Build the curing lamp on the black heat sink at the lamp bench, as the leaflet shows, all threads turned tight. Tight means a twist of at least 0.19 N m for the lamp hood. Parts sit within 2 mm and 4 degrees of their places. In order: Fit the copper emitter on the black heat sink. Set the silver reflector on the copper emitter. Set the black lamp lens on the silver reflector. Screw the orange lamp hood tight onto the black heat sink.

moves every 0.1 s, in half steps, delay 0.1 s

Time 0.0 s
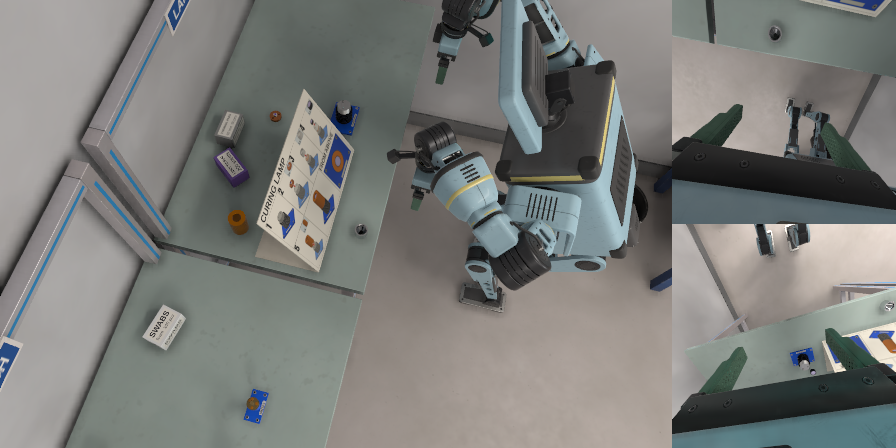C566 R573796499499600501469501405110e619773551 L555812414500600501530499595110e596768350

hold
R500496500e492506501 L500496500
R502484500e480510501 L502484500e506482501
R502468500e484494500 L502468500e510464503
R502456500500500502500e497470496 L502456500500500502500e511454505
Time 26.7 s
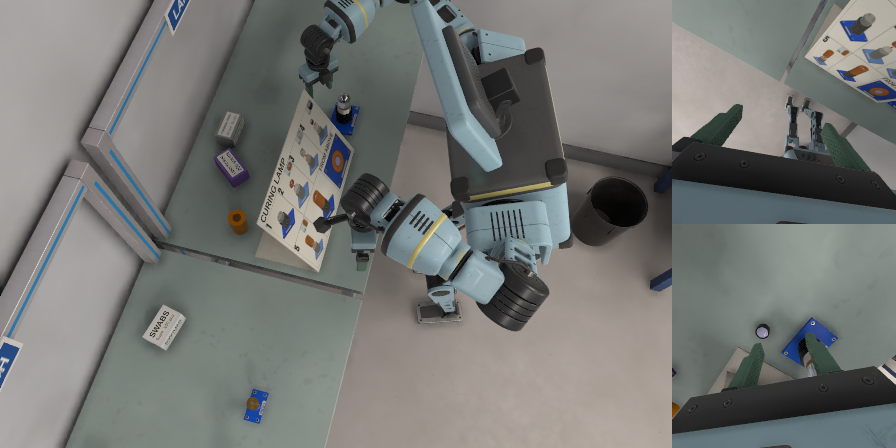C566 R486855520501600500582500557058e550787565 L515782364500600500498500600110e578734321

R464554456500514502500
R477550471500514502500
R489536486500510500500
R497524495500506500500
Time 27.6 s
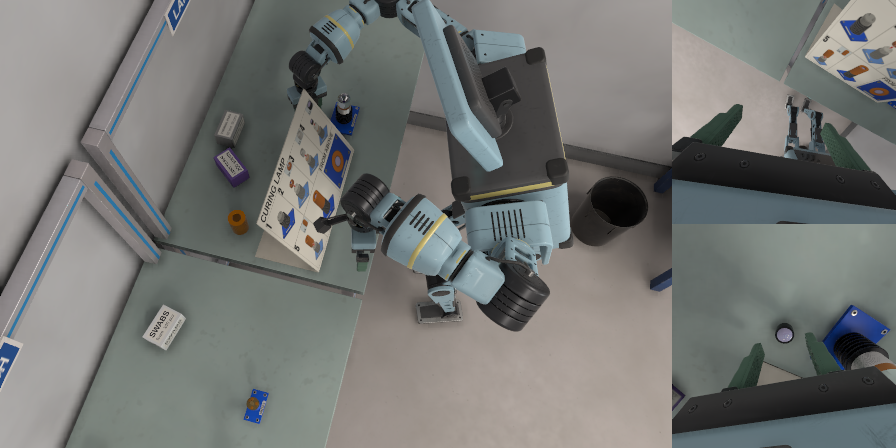C566 R479869512500600500588500547058e538791555 L515782364500600500498500600110e578733321

R502522502
R502530502
R500532502
R500526500
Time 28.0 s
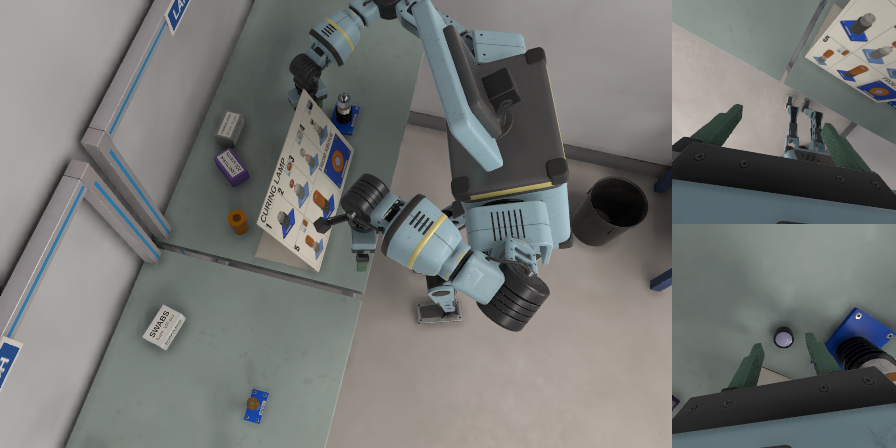C566 R479873512500600500588500547058e538793555 L515782364500600501498499600110e578733321

R500516500
R498508500
hold
hold
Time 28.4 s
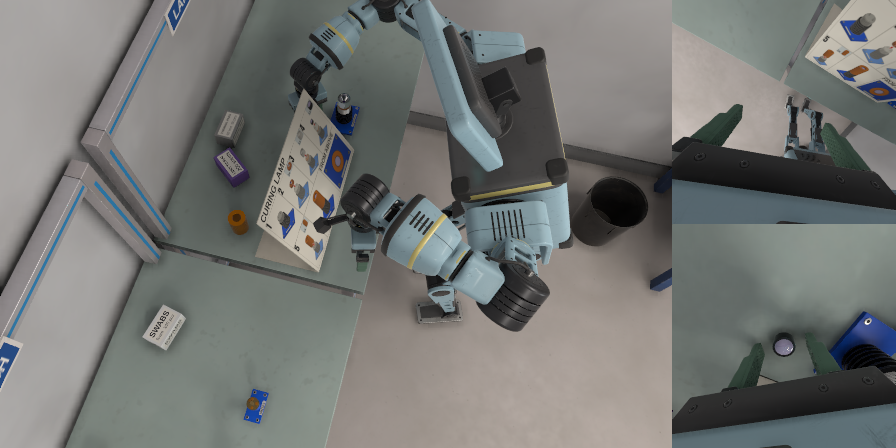C566 R479877512500600500588500547058e537795554 L515782364500600501498499600110e578733321

hold
R500500500500500500465
hold
hold
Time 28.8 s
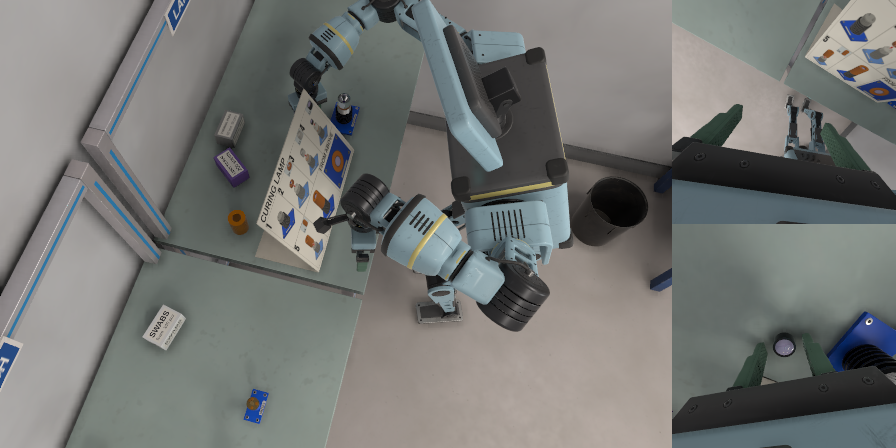C566 R479877512500600500588500547043e537795554 L515782364500600501498499600110e578733321

hold
hold
hold
R500500500500500500493
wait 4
R502482500
R502460500
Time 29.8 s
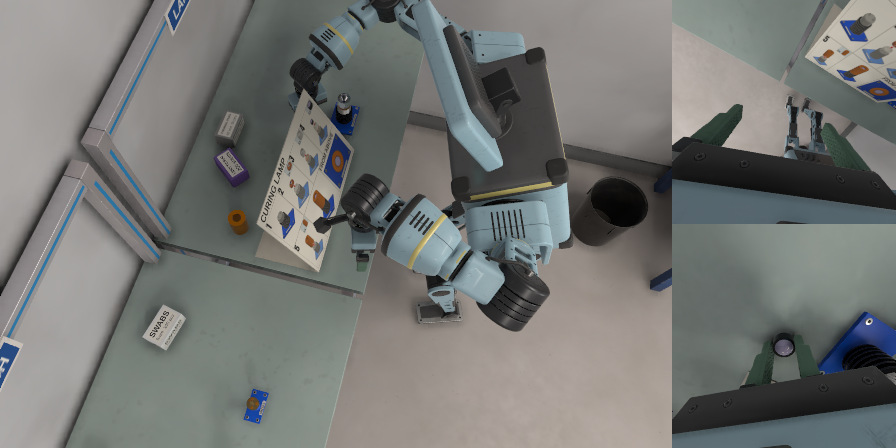C566 R479877512500600500588500547029e537795554 L515782364500600500498499600110e578733321

R508430500e512464511
R514408501e521454516
R522396502e527458520
R528394501e531458520
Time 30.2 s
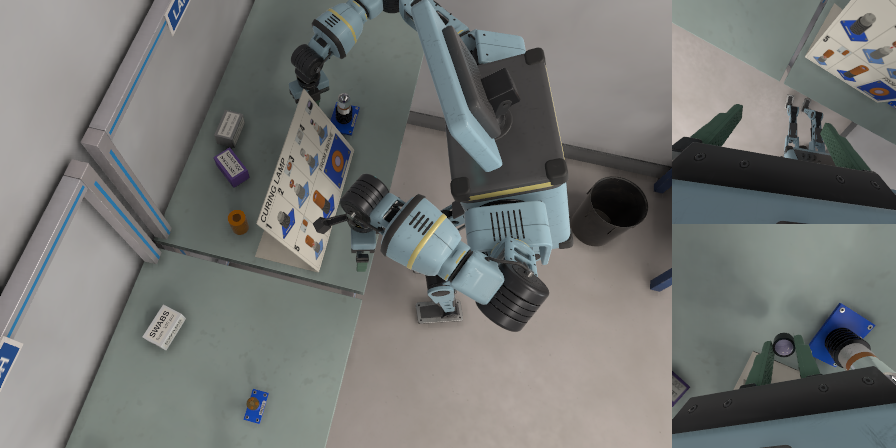C566 R480863512500600500588500547029e540788557 L515782364500600501498499600110e578734321

R540402502
R553410502
R575442504
R591478506
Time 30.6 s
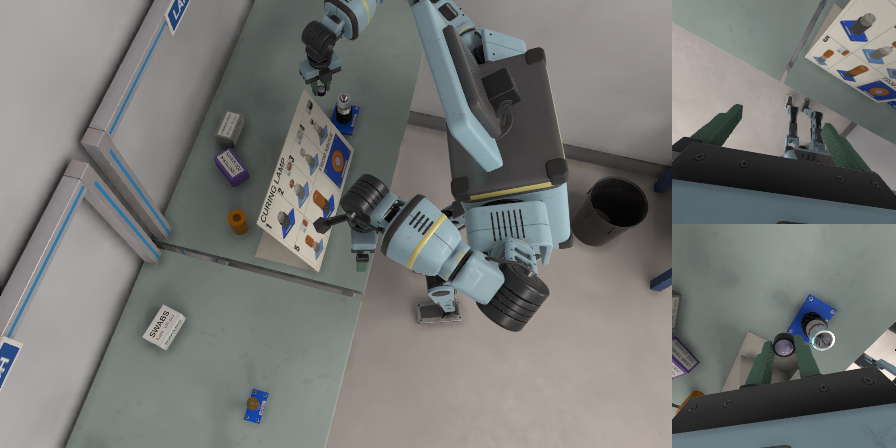C566 R489841512500600500589500546029e548780562 L515782364500600501498499600110e578733321

R581510504
R555526503
R528530501502500498500
R508524500e504504503
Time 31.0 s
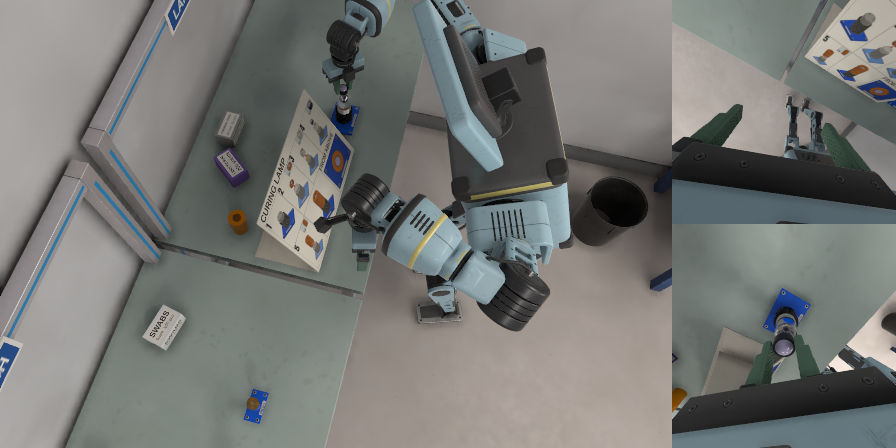C566 R506842513500600500589500546029e558783569 L515782364500600501498499600110e578733321

R502514498500500500500e500498498
R500504500
hold
hold
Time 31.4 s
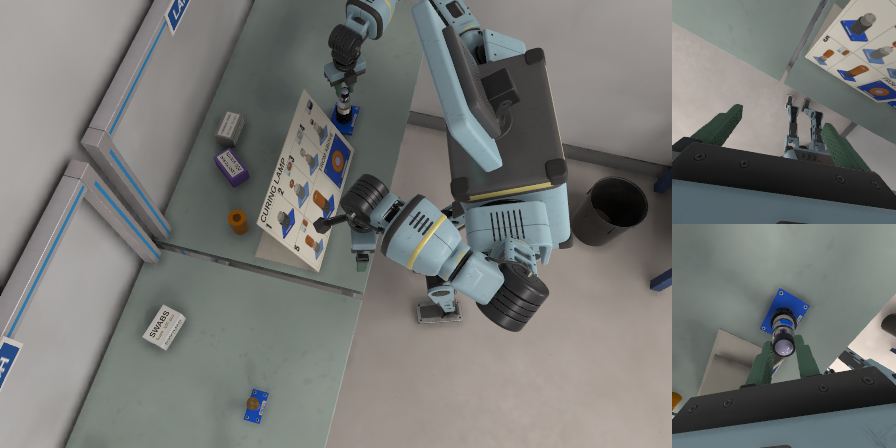C566 R507844513500600500588500547029e558783569 L515782364500600501498499600110e578734321

R498508500
R498516500
R500518500
R500514500
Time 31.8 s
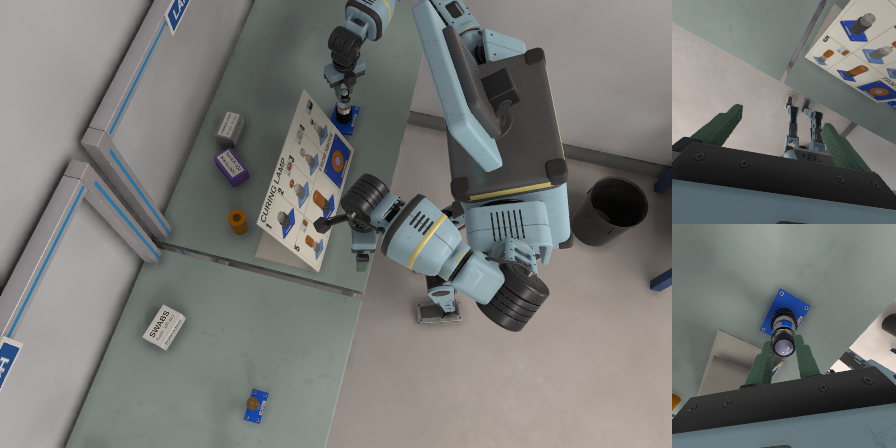C566 R506846513500600500588500547029e558784569 L515782364500600501498499600110e578734321

R500512500
R500510500
R500508500
R500508500
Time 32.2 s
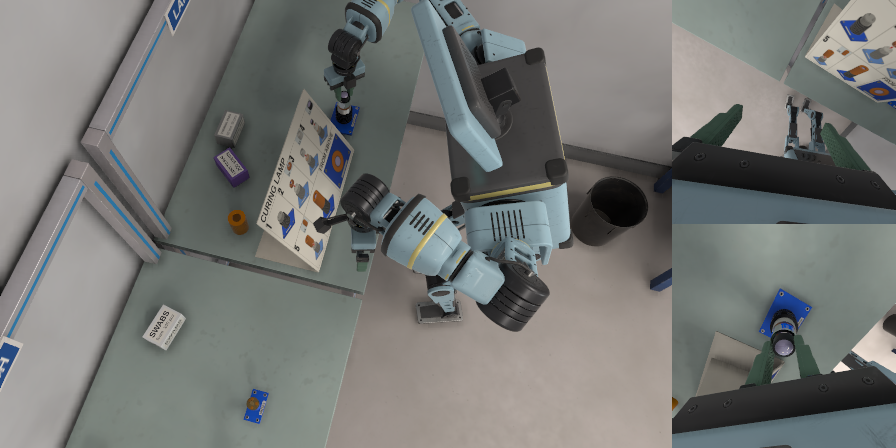C566 R506849513500600500588500547029e558785569 L515782364500600500498499600110e578734321

R500508500
R500506500
R500504500
hold
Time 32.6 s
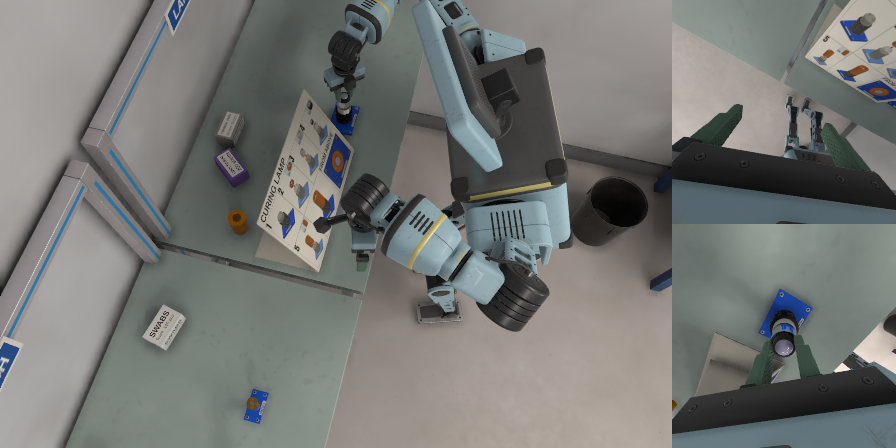C566 R506850513500600500588500547029e558785569 L515782364500600500498499600110e578734321

hold
R500500500500500500540
R500500500500500500540
R500500500500500500537
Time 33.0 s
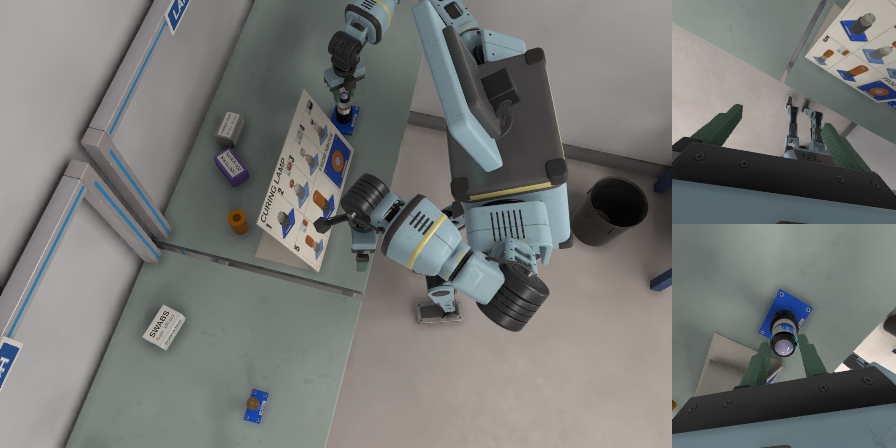C566 R506850513500600500588500547046e558785569 L515782364500600501498499600110e578734321

hold
hold
hold
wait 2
R500484500
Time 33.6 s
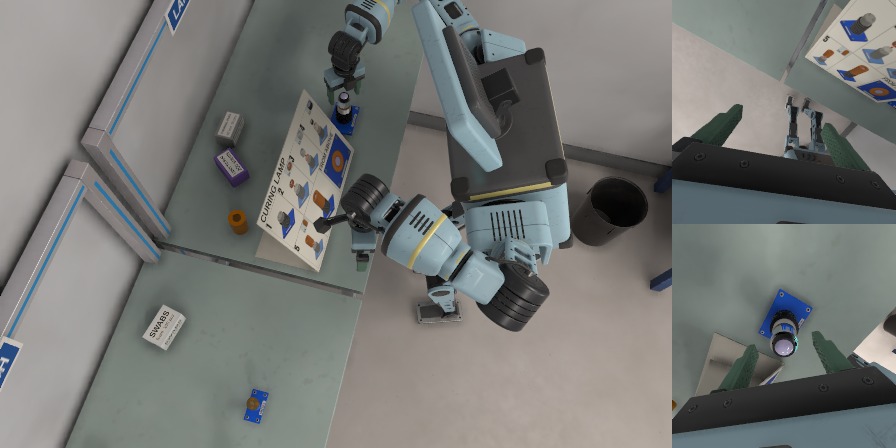C566 R506850513500600500588500547076e558785569 L515782364500600501498499600110e578734321

R500464500
R500434500
R500410500e509466498
R500396500
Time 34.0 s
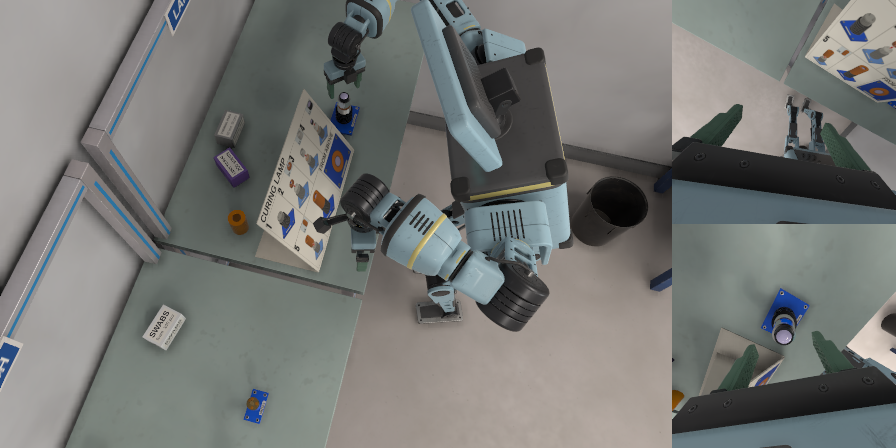C566 R506840513500600500588500547076e558783569 L515782364500600500498499600110e578734321

R500394500
R500394500
R500394500
R500396500e497456483
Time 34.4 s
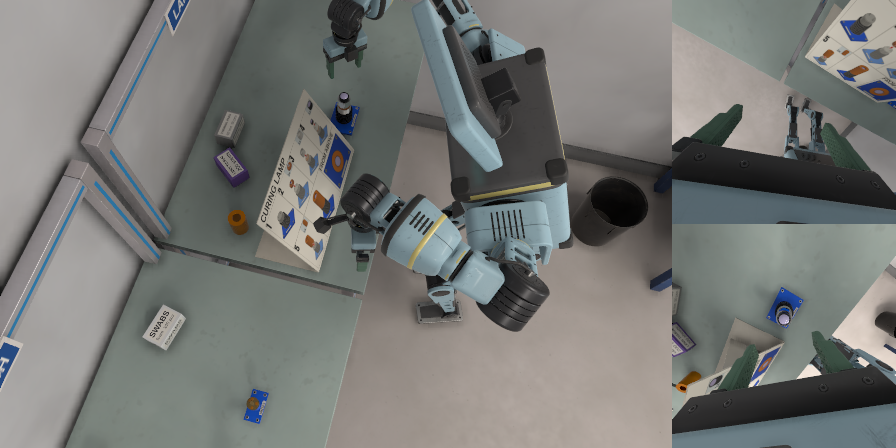C566 R506816513500600500589500546076e559775568 L515782364500600500498500600110e578734321

R500402500e498454481
R500416500
R498434500
R498454500
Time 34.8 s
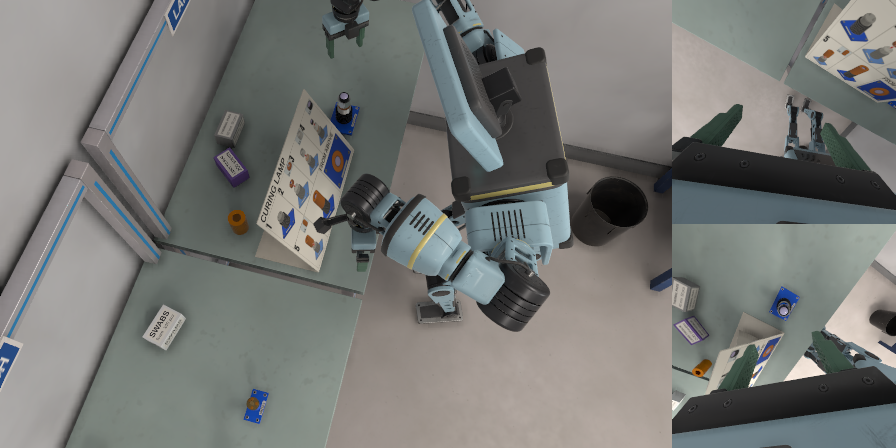C566 R507796513500600500589500546076e559766564 L515782363500600500498500600110e578733321

R500474500
R500490500
R500496500
hold
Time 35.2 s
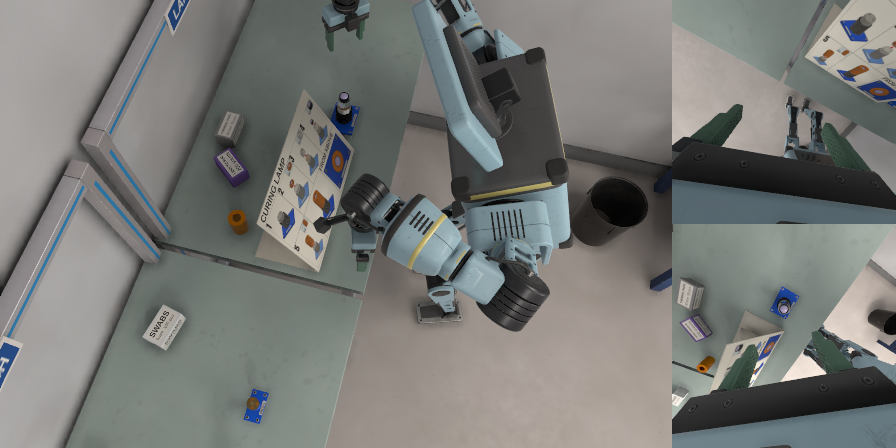C566 R506791513500600500589500546076e558764563 L515782364500600500498500600110e578733321

hold
hold
B501500506
B503500516
B505500528
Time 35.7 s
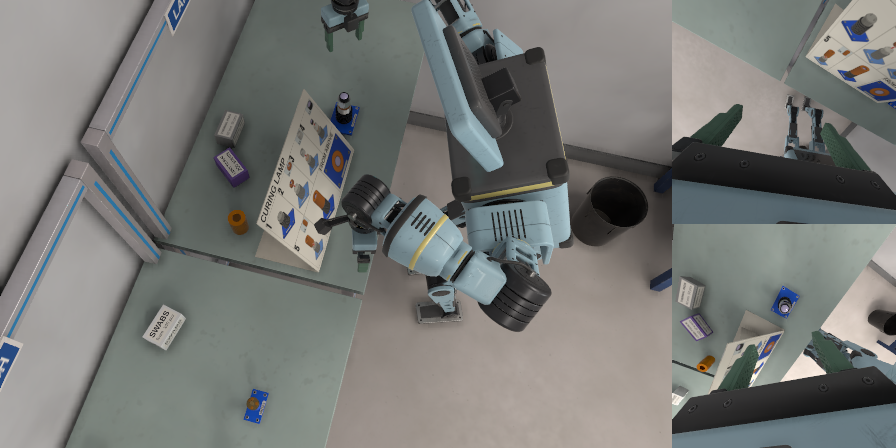C566 R505790512500600500588500547076e557764562 L516782362499600500497500600110e579733321

B507501539
B509501549
B510501557
B512501564
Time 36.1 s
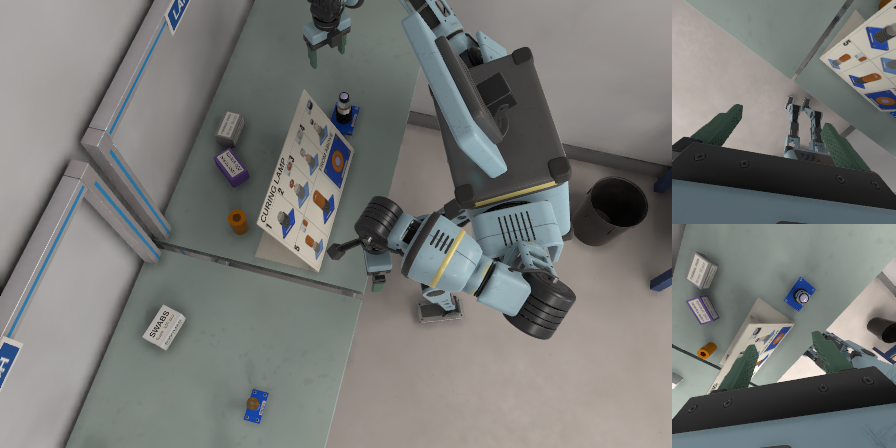C566 R493790497500600500581500558076e540764555 L522782350499600500484499599110e589733318

B513501570
B514501574
B514501577
B514502577
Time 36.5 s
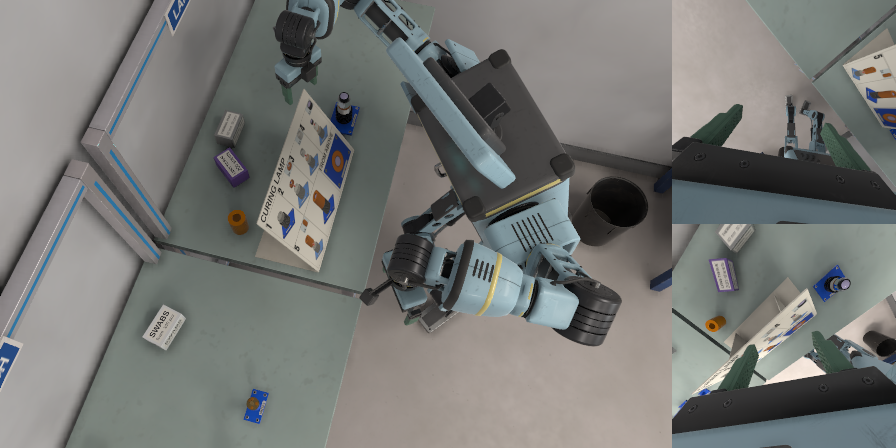C566 R476790469500600500567500575076e511764536 L537782332499600500463499593110e609733315

B513502576
B513501573
B513501568
B511501561
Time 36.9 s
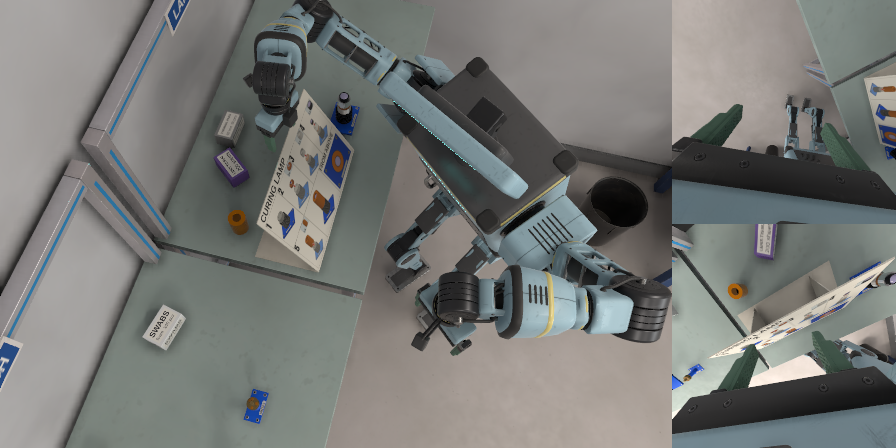C566 R466790435500600500548500588076e484764509 L557782316499600500442499582110e631733316

B510501554
B508501545
B506501535
B504500524
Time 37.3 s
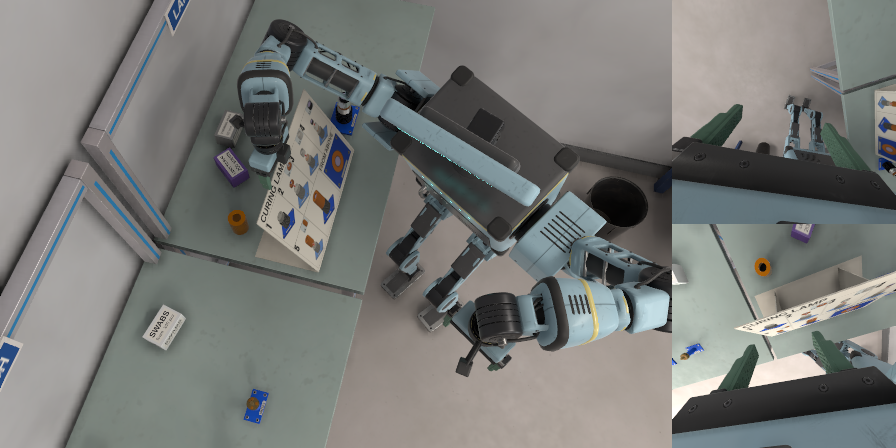C566 R464790412500600500533500594076e469764485 L572782308499600500430499572110e646733320

B503500513
hold
hold
hold
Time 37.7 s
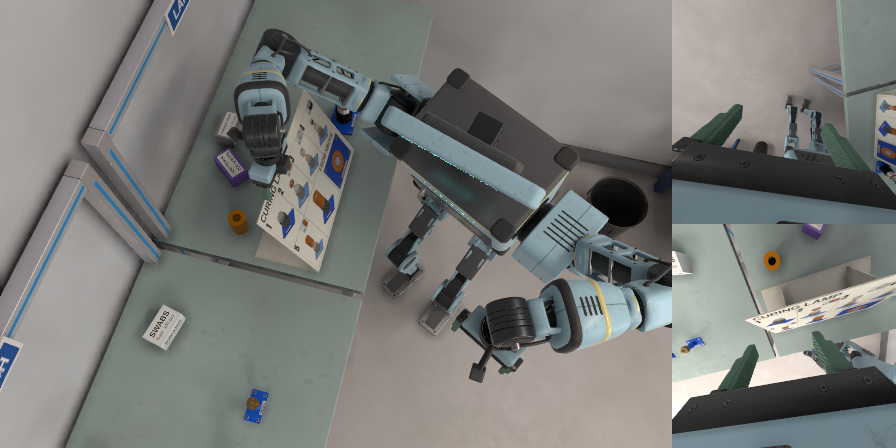C566 R464790407500600500530500595076e465764478 L575782307499600500428499569110e650733322

hold
hold
hold
R485506503500496500500
R465512509500490500500
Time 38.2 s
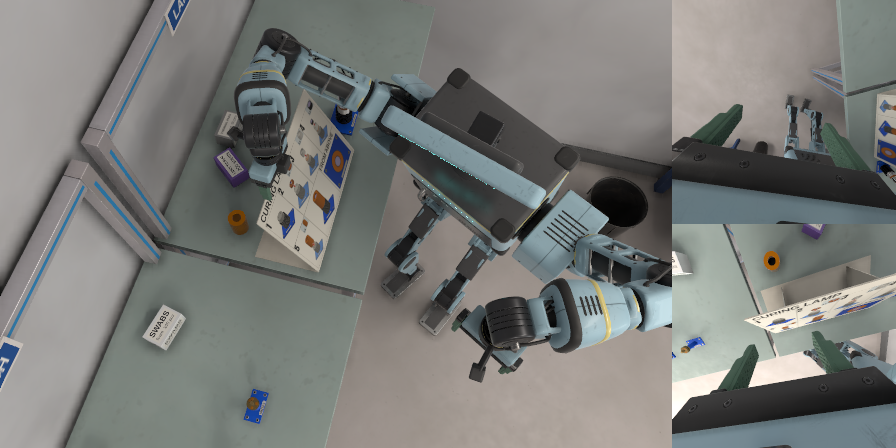C566 R464790407500600500530500595076e465764479 L575782307499600500428499569110e650733322

R439522517500484500500
R418532522500476500500
R412548523500472500500
R416562523500470500500
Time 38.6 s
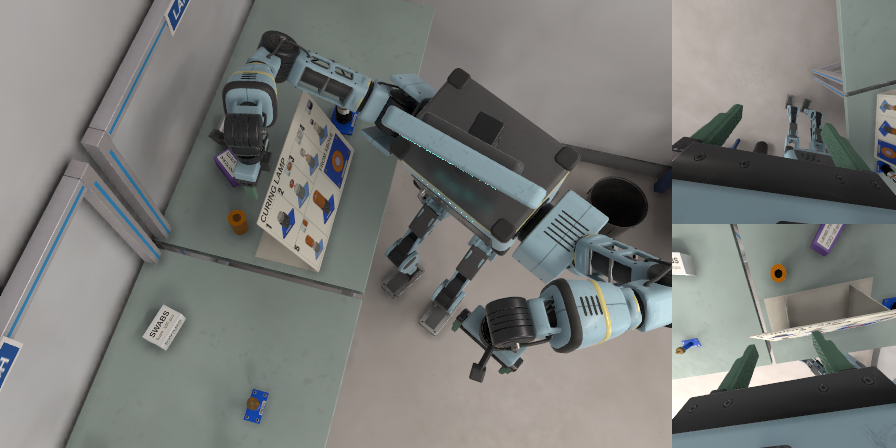C566 R451795410500600500518500598076e464768481 L575782307499600500428499569110e650733322

R427576520501468502500
R441588516499468503500e496530515
R458598509498468501500
R471602507498470501500
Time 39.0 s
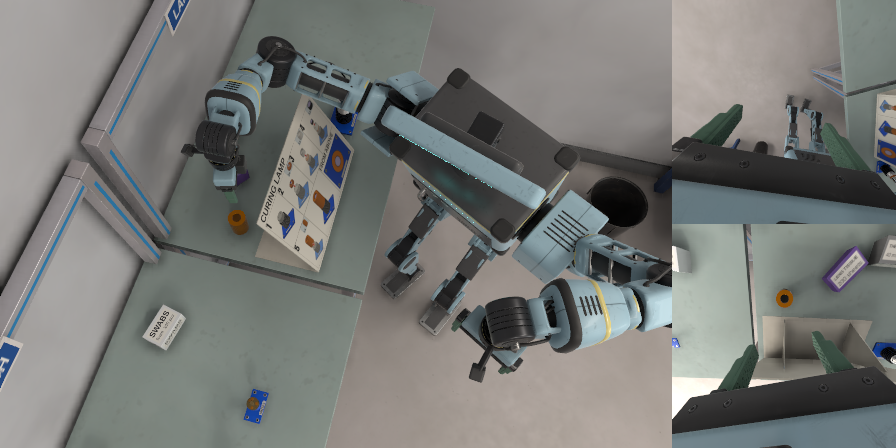C566 R435812415500600501494500600076e462776484 L575782307499600500428499569110e650733322

R482606505498472501500
R486608505500476500500
R488606503500478500500
R489600502498478501500
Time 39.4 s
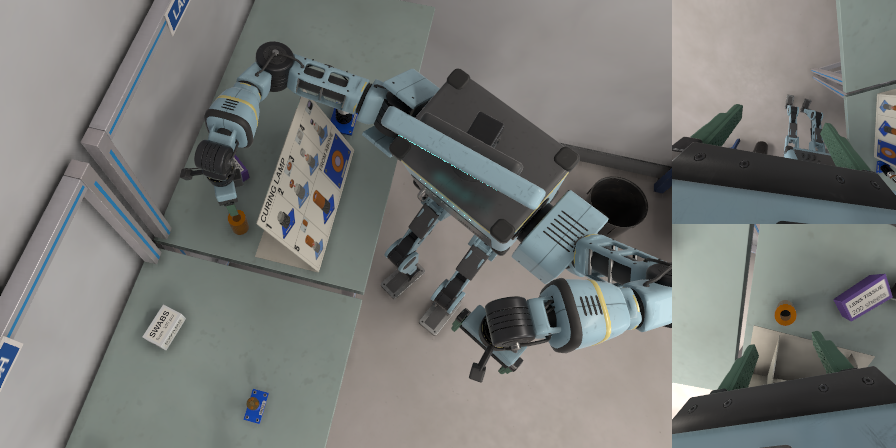C566 R430835416501600500473500596076e461785486 L575782307499600500428499569110e650734322

R493582500498478501500e498518501
R496564501500482500500e499510498
R497542499500486500500
R500526500500490500500
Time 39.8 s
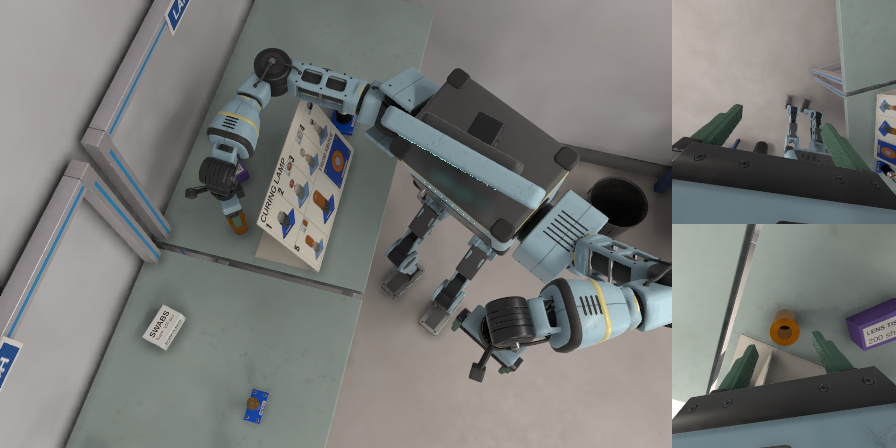C566 R428853417500600500458500591076e460789486 L575782307499600500428499569110e650733322

R500510500
hold
hold
hold
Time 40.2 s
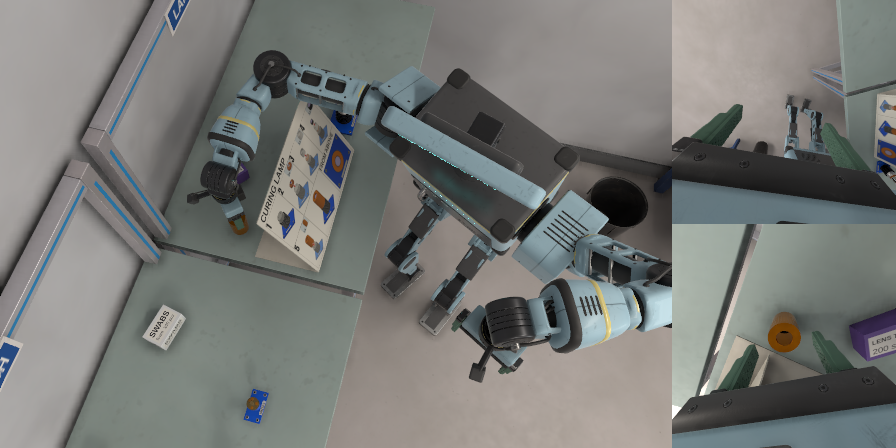C566 R428857417500600500454500589076e460790486 L575782307499600500428499569110e650733322

R500510500
R503522501
R503534501
R500538500
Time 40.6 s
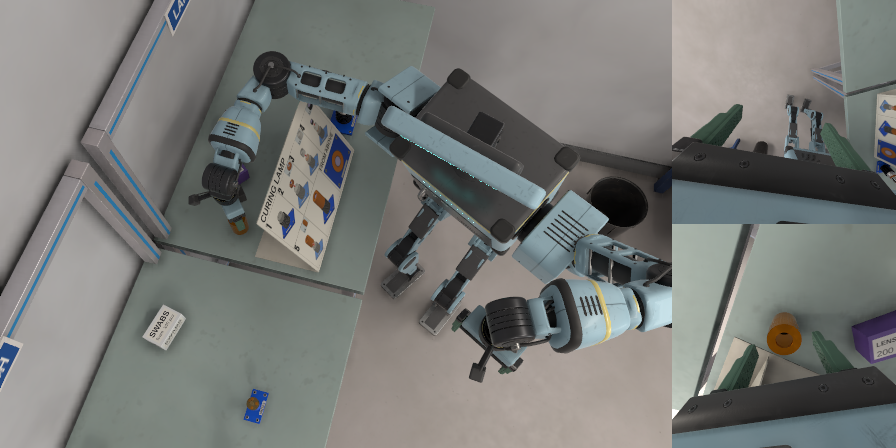C566 R429860417500600500454500589076e460791485 L575782307499600500428499569110e650733322

R500540500
R500536500
R501528502
R500518500
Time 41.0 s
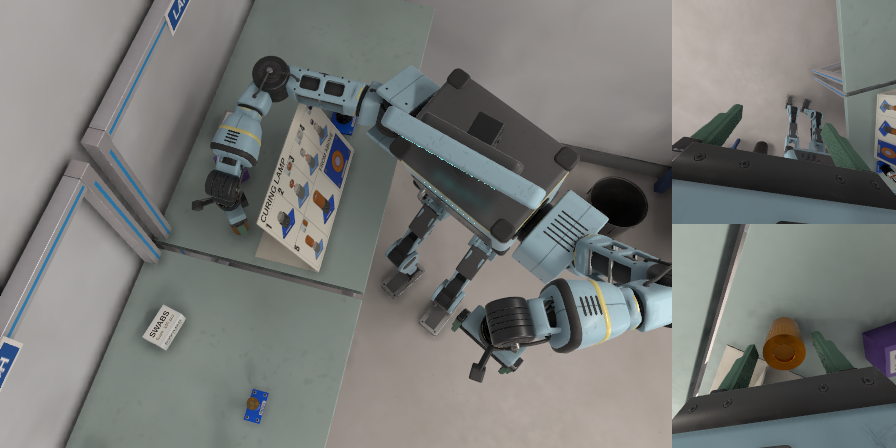C566 R429868417500600501454500589076e460794484 L575782307499600500428499569110e650733322

hold
R500502500
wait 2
R500500500498500501469
hold
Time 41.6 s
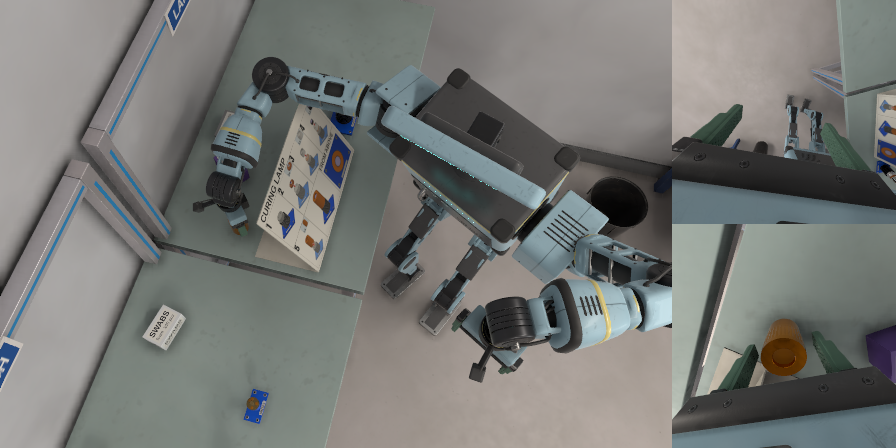C566 R429870417500600501454500589076e460795484 L575782307499600500428499569110e650733322

hold
hold
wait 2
R500500500500500500492
hold
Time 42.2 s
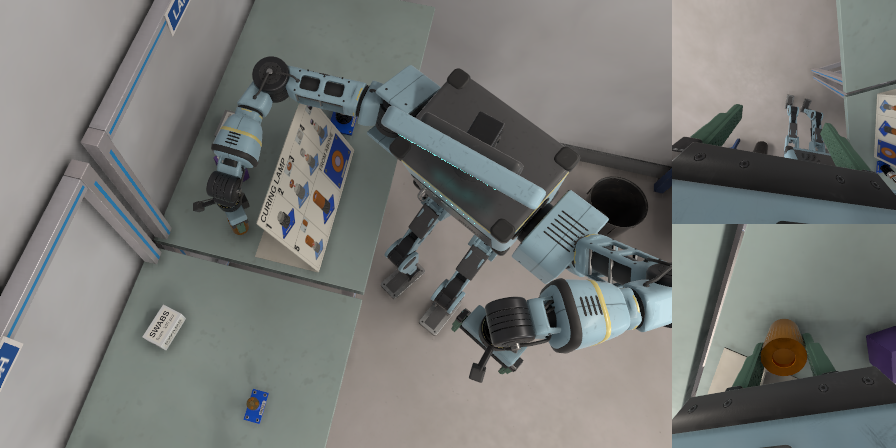C566 R429870417500600500454500589051e460795485 L575782307499600500428499569110e650733322

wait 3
R500484500
R500464500
R500434500
R500410500e503468505
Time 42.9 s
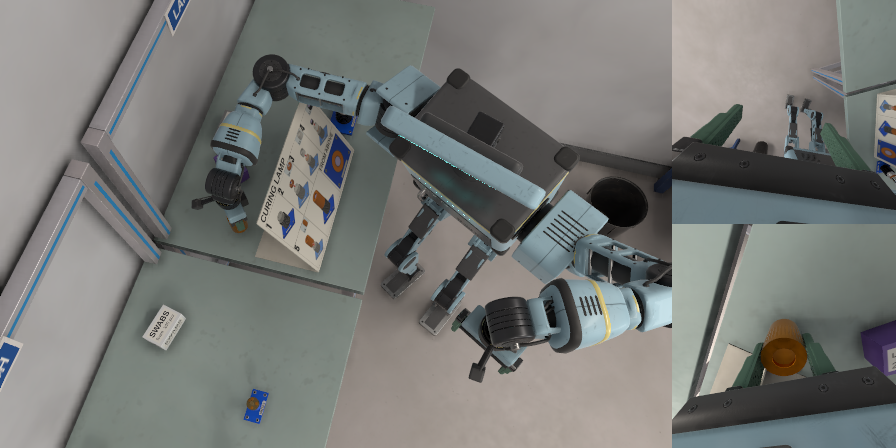C566 R429865417500600500454500589051e460794485 L575782307499600500428500569110e650733322

R500396500
R500396500
R500396500502500499500
R498394501
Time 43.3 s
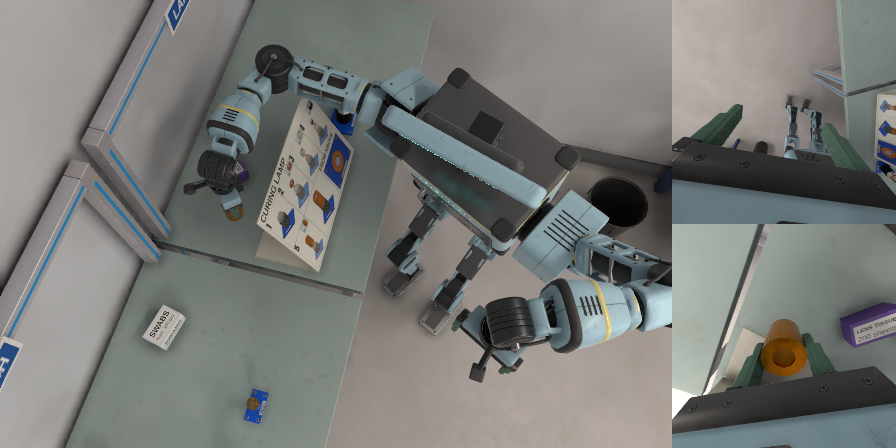C566 R429842417500600500454500589051e461787487 L575782307499600500428499569110e650733322

R500394500
R500396500
R500398500e503460483
R500404500e504458481
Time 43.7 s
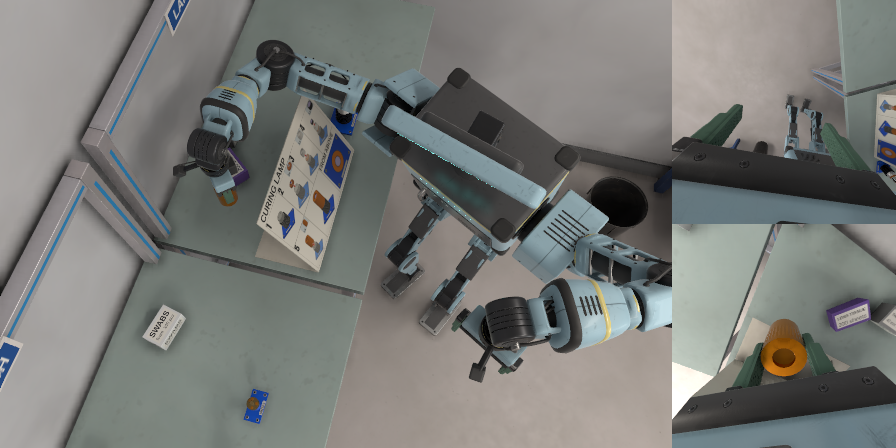C566 R429819417500600500454500589051e461781485 L575782307499600500428500569110e650733322

R499418498
R499436498
R500456500
R500474500
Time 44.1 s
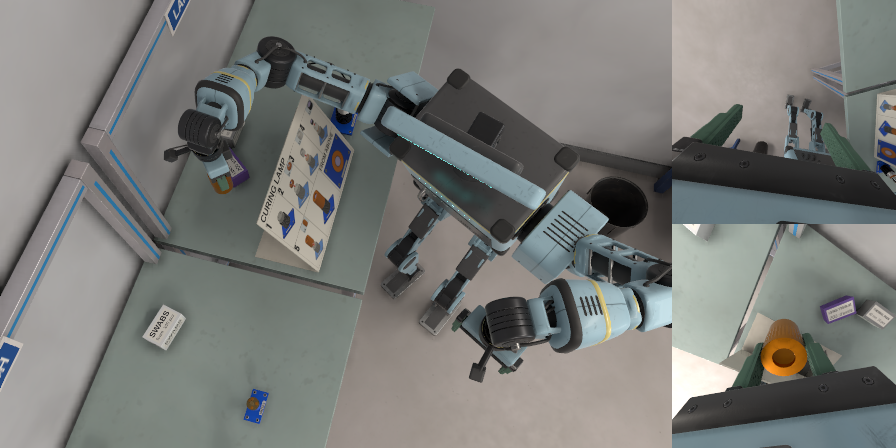C566 R429802417500600500454500589051e462774482 L575782307499600500428499569110e650733322

R500488500
hold
hold
B500500499
B499500494
